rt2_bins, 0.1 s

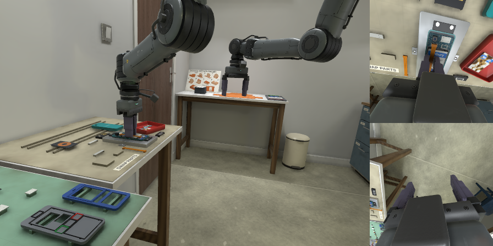R 462 -120 165, 0 0 -100, 0 -100 0, 94. L 301 362 35, 0 0 -100, 86 -51 0, 14. Base. Camera -489 376 268, 94 -26 -24, -25 -97 4

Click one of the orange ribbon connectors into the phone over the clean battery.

0 128 128 128 128 128 128 0 128 128 130 128 128 128 190 128 128 128
